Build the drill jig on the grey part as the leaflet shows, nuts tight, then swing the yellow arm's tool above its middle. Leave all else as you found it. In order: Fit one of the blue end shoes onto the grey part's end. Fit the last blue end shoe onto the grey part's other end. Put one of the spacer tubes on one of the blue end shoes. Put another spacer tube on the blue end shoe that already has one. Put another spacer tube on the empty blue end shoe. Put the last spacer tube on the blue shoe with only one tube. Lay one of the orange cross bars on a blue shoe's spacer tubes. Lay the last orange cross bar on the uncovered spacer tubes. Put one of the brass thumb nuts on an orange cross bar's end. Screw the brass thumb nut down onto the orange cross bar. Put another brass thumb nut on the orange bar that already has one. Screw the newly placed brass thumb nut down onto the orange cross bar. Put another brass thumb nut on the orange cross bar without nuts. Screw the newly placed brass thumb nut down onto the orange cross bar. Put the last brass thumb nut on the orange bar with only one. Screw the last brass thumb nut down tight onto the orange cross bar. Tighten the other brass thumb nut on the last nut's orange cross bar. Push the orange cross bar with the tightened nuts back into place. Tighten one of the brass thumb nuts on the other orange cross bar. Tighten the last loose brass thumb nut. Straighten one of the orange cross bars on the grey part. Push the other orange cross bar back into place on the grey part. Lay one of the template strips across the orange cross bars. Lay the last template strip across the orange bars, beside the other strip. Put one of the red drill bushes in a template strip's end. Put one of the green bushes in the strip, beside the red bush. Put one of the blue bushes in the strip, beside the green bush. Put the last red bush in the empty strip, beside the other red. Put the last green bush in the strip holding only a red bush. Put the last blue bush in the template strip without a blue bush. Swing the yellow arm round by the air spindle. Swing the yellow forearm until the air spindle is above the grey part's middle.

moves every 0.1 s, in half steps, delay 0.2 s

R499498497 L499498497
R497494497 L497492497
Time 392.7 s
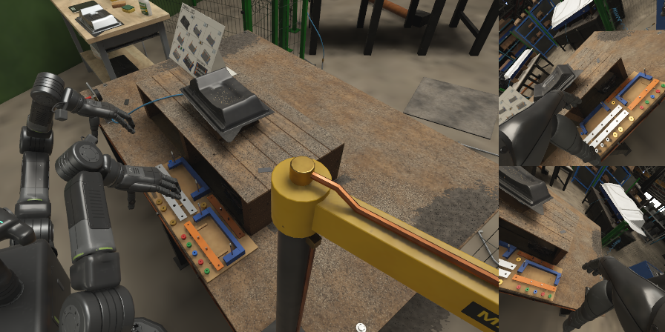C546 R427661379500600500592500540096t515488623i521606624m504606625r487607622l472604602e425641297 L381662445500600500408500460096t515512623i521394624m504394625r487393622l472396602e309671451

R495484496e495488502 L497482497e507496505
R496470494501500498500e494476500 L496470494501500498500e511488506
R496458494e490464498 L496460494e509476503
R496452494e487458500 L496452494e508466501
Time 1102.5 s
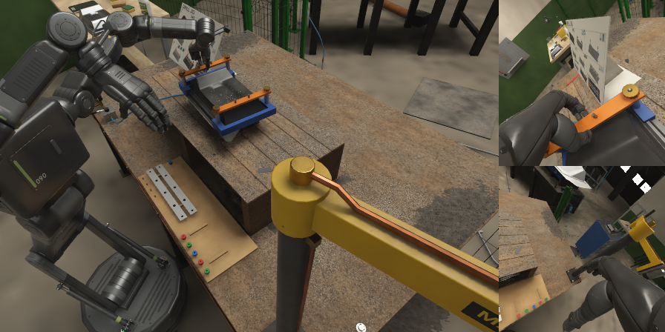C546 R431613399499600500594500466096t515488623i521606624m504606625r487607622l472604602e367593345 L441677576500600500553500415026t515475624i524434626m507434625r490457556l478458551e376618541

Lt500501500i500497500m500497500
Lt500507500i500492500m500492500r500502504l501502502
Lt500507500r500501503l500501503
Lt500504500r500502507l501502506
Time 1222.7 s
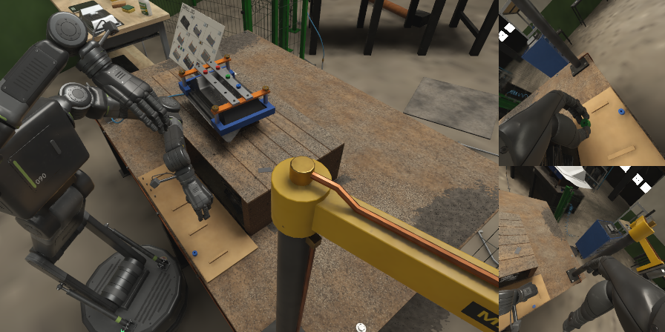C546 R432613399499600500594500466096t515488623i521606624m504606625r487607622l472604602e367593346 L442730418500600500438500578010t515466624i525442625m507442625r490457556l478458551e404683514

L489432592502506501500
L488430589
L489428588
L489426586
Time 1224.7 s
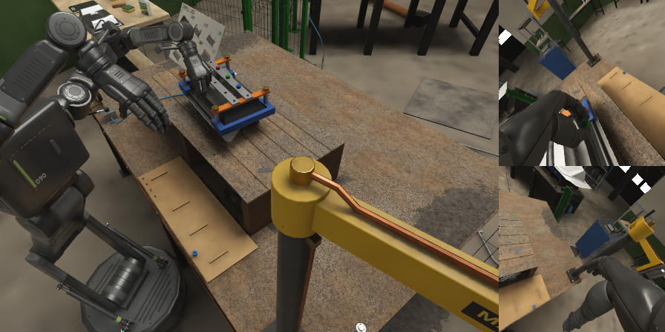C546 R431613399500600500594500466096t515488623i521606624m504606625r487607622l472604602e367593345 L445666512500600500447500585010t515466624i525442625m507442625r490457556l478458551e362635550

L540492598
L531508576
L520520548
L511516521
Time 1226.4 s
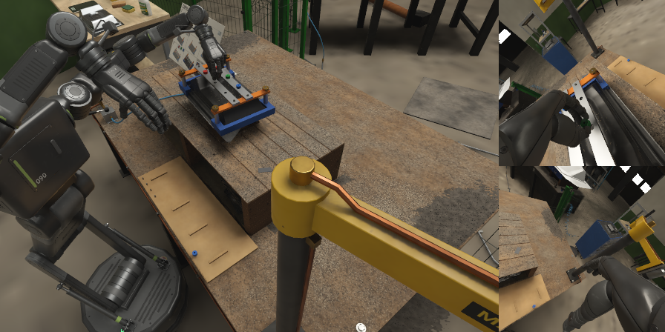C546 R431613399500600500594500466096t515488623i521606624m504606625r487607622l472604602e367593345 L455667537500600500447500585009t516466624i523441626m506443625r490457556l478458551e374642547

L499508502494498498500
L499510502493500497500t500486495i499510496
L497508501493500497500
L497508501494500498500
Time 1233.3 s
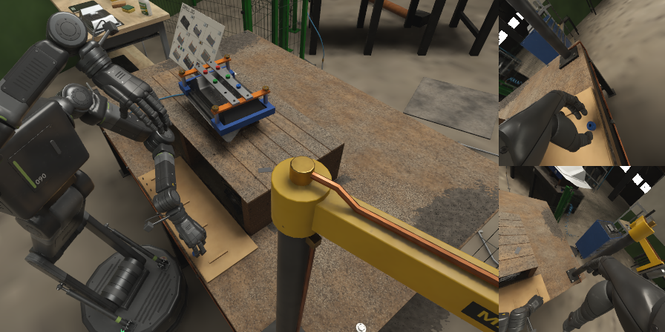C546 R432613399499600500594500466096t515488623i521606624m504606625r487607622l472604602e367593346 L434762396500600500426500567031t516477625i524431625m506430625r490460566l479461560e397707489

L496522499
L496514499
hold
hold
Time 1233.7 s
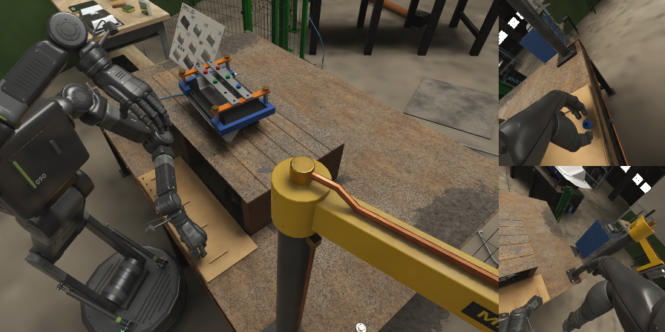C546 R432613399499600500594500466096t515488623i521606624m504606625r487607622l472604602e367593346 L434767396500600500426500567031t516477625i524431625m506430625r490460566l479461560e396708488

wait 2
Lt499497500i500502500m500503500
Lt499494500i500505500m500505500
Lm500505500
Lt500494500i500505500m500505500
Lt500495500i500505500m500505500
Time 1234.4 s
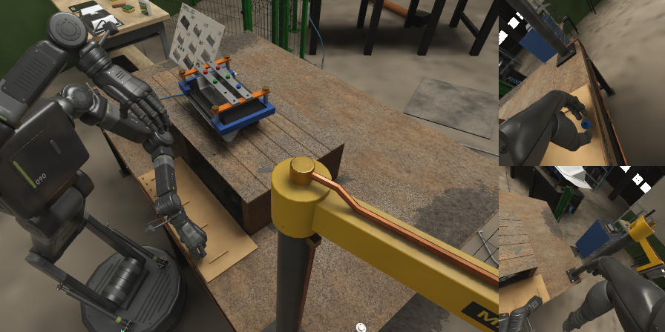C546 R432613399499600500594500466096t515488623i521606624m504606625r487607622l472604602e367593346 L434767395500600500426500567024t515473625i524434625m506434626r490460566l479461560e396708488

Lt500495500i500505500m500505500
Lt500495500i500505500m500505500
Lt500499500i500501500m500506500
Lt501494498i499502499m500502499
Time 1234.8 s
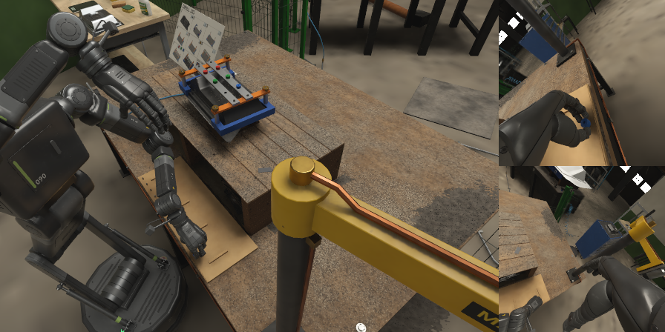C546 R432613399499600500594500466096t515488623i521606624m504606625r487607622l472604602e367593346 L434767395500600500426500567013t515468625i524439626m506440626r490460566l479461560e396708488

Lt501488496i498504498m500503497r500500498l500500498
Lt501486495i499505498m500503497r500500497
Lt501488496i499506498r500500497l501500497
Lm500505498r500500497
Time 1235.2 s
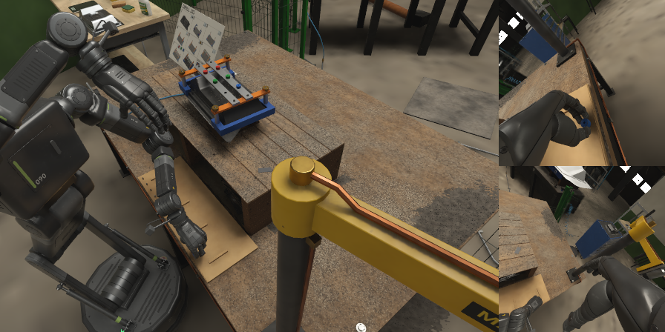C546 R432613399499600500594500466096t515488623i521606624m504606625r487607622l472604602e367593346 L434767395500600500426500567011t515466624i524440625m506441625r490460565l479461559e396708488

Lm500506498r500500497l501500498
Li499507498r500500497l500500498
Lr500500497l500500498
L498494499t502488496i498507498m500506497r500500497l500500498
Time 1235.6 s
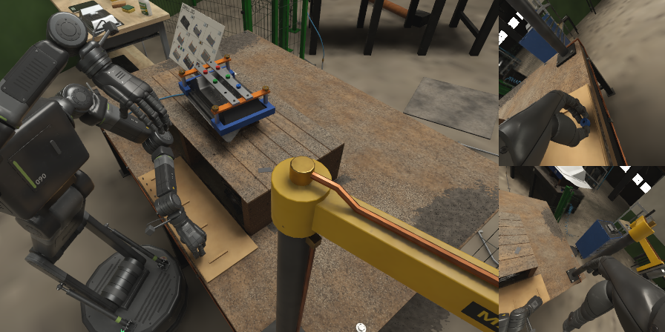C546 R432613399499600500594500466096t515488623i521606624m504606625r487607622l472604602e367593346 L434767396500600500426500567010t515465624i524439625m506441625r490460561l479461556e396708488

L498488499r500499497l500499498
L498480499l500499498
L498474499t501487496
L500464504i499508498r499499499l500499499
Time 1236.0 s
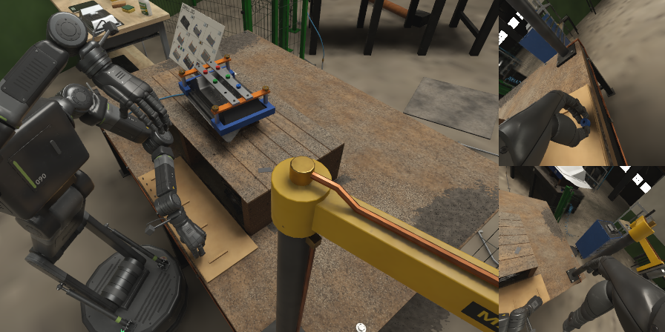C546 R432613399499600500594500466096t515488623i521606624m504606625r487607622l472604602e367593346 L434766396500600500426500567010t515465624i524440625m506441625r490460558l479460553e396708488

L505450515l500499499
L514436531
L522422549500502500500t502486495i498508497m500506497r500498499
L527418564500504500500t502485495e525448565
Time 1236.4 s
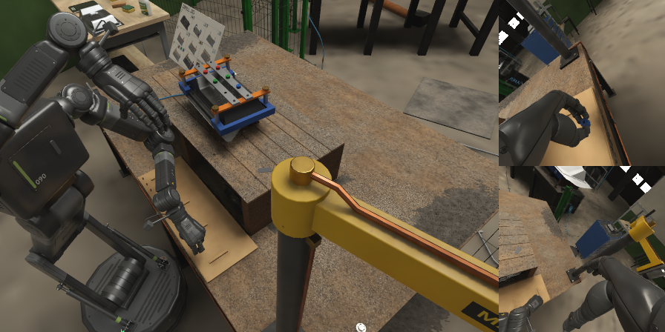C546 R432613399499600500594500466096t515488623i521606624m504606625r487607622l472604602e367593346 L435758397500600500426500567010t515465624i524440626m506441625r490459557l478459551e398705492

L531416571500504500500e523440570
L531418571500504500500
L531418571499504502500
L530420573501506503500
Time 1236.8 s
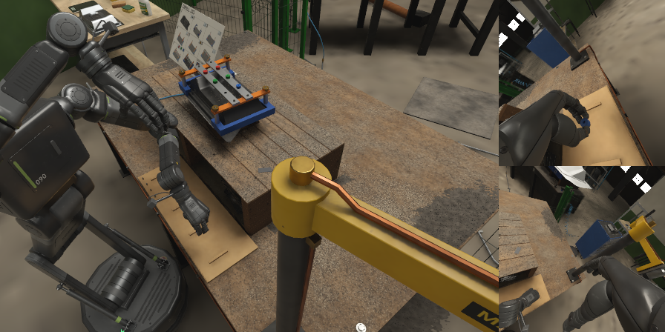C546 R432613399499600500594500466096t515488623i521606624m504606625r487607622l472604602e367593346 L441742410501600500427501568010t515465624i524440625m506441625r490457556l478459551e402694505

L530422573502506501500
L530422573500506500500
L530422575500506500500
L530420575500508500500
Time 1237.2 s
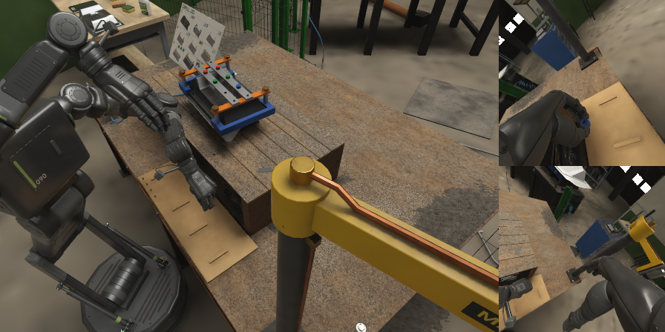C546 R432613399499600500594500466096t515488623i521606624m504606625r487607622l472604602e367593346 L447726426500600500430500571010t515465624i524440625m506441625r490457556l478459551e402682518

L528420573500508500500
L528418573500508500500
L528418573502510501500
L528418573502512501500
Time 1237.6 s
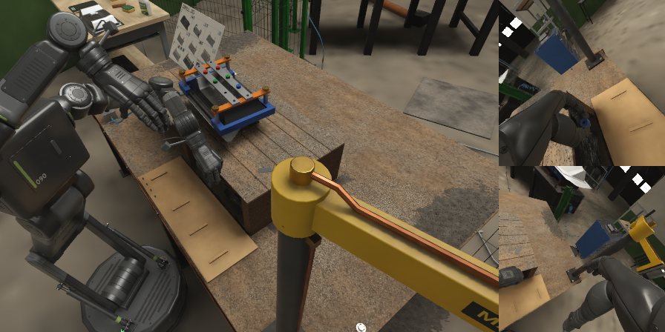C546 R431613399499600500594500466096t515488623i521606624m504606625r487607622l472604602e367593346 L454710441500600500434500575010t515465624i524440625m506441625r490457556l478459551e399670528

L529418571500512500500
L532416568500510500500
L535416566500508500500
L534418568500508500500
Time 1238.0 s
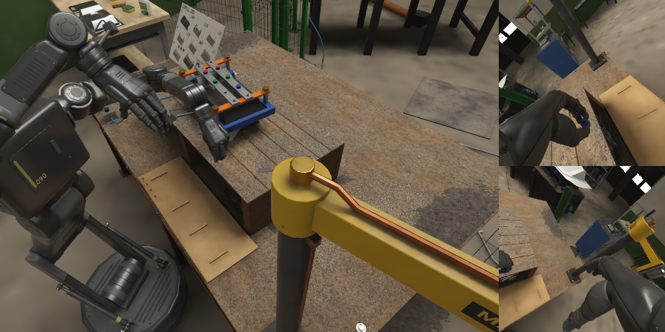C546 R432613399499600500594500466096t515488623i521606624m504606625r487607622l472604602e367593346 L460694456500600500440500580010t515465624i524440625m506441625r490457556l478459551e397662532

L533422572500508500500
L528424579502508501500
L522432583502506501500
L516438589502504501500
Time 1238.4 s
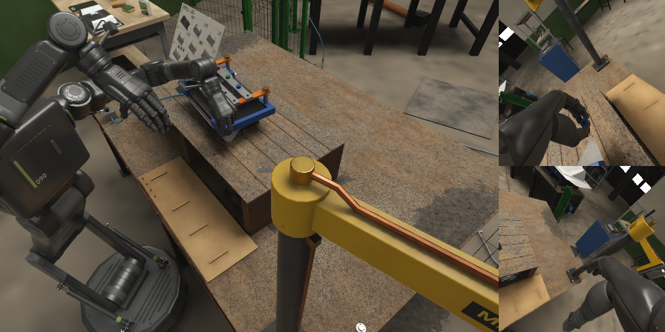C546 R432613399499600500594500466096t515488623i521606624m504606625r487607622l472604602e367593345 L468678471500600500444500583010t515465624i524440625m506441625r490457556l478459551e398657533

L507446596500504500500
L496456603e480472520
L488468607
L481478608502502501500
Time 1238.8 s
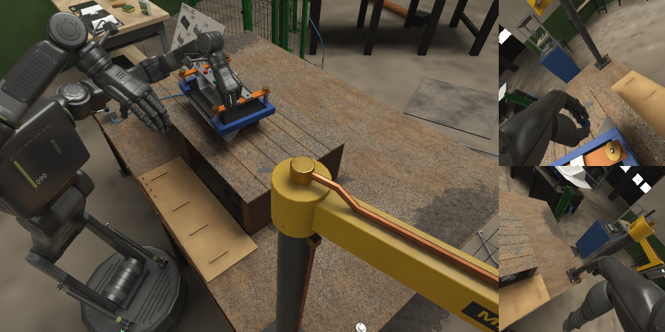C546 R432613399499600500594500466096t515488623i521606624m504606625r487607622l472604602e367593345 L471666489500600500447500585010t515465624i524440625m506441625r490457556l478459551e396653535

L477492607
L478506592
L482522566
L487522534
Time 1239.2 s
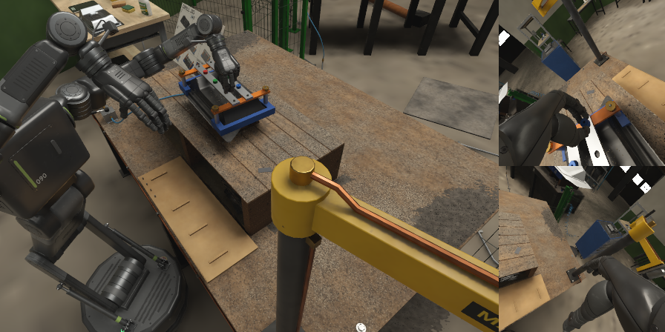C546 R431613399500600500594500466096t515488623i521606624m504606625r487607622l472604602e367593345 L468663512499600500448500586010t515465624i524440625m506441625r490457556l478459551e390650539

L493512512
hold
hold
hold
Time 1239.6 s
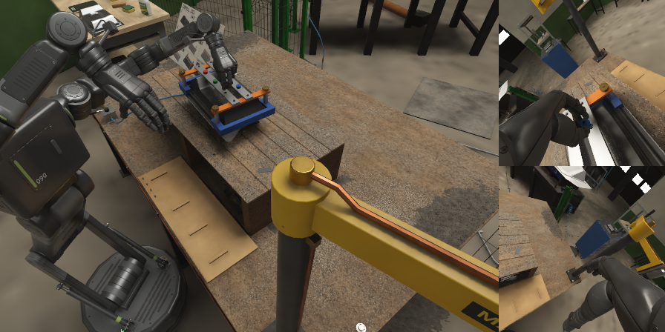C546 R431613399500600500594500466096t515488623i521606624m504606625r487607622l472604602e367593345 L466667518499600500448500586010t515465624i524440625m506441625r490457556l478459551e387649541

hold
L498502499498500499500
L499506502494500498500
L499510502493500497500t503485495i498509497m499506498
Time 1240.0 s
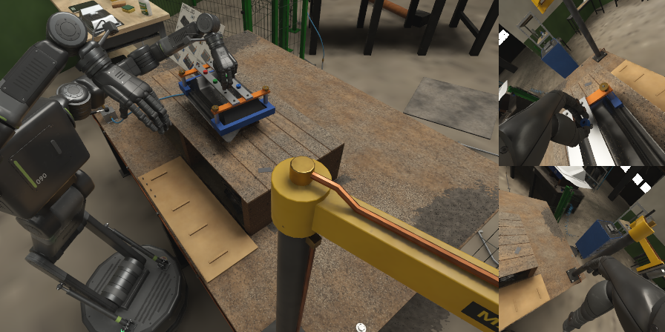C546 R431613399499600500594500466096t515488623i521606624m504606625r487607622l472604602e367593345 L466667518499600500448500586010t515465624i524440625m506441625r490457556l478459551e387649541

L499510502494500498500
L498510499496500499500
L499508497
L497510497
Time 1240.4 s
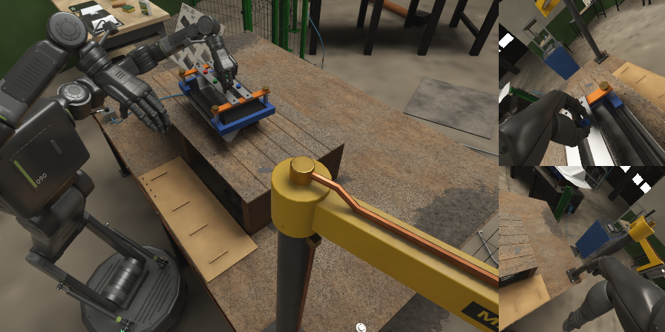C546 R431613399499600500594500466096t515488623i521606624m504606625r487607622l472604602e367593345 L467670519501600496448504586009t515465624i524440625m506442625r490457556l478459551e385649542

L496510499
L499496497
L499488497
hold
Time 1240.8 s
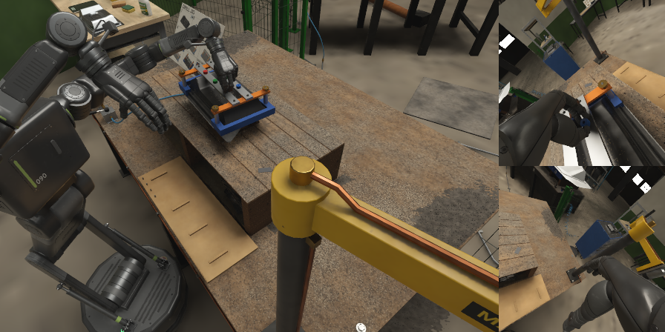C546 R431613399499600500594500466096t515488623i521606624m504606625r487607622l472604602e367593345 L466672519501600495448504586009t515465624i524440625m505442625r490457556l478459551e384649543

hold
hold
hold
hold
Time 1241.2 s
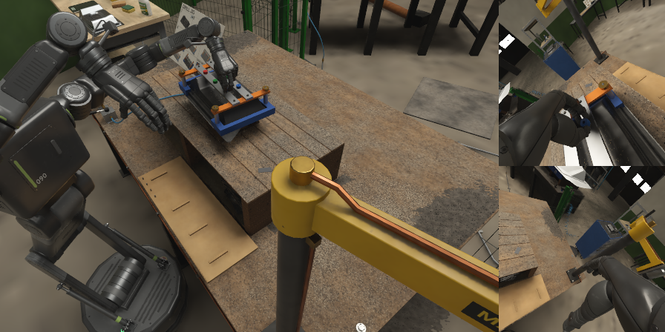C546 R431613399499600500594500466096t515488623i521606624m504606625r487607622l472604602e367593345 L467671519501600495448504586009t515465624i524440625m505442625r490457556l478459551e384649543

hold
L498498499
L498498499499500502500
hold
L499498497t502486496m500505498
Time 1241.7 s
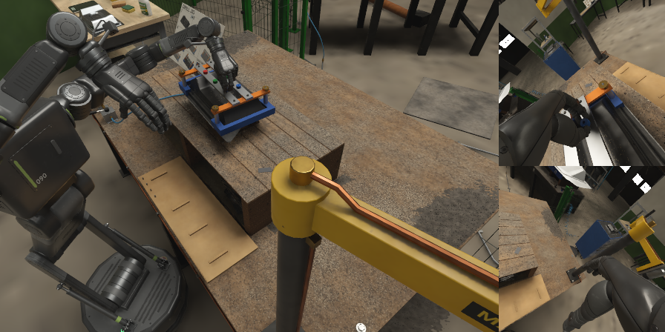C546 R431613399499600500594500466096t515488623i521606624m504606625r487607622l472604602e367593345 L467671519500600495448504586009t515465624i524440625m505442625r490457556l478459551e385649542

hold
L497498497
L495498496
L495498496
